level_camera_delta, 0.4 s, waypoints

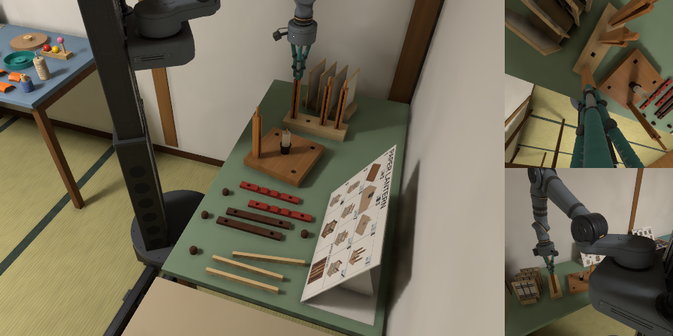R 173 773 1325, 0 100 0, 77 0 -63, 8. Base. Camera 999, 0 69 73, 100 0 0

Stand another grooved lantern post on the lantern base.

R501459496500503500492 B500500500
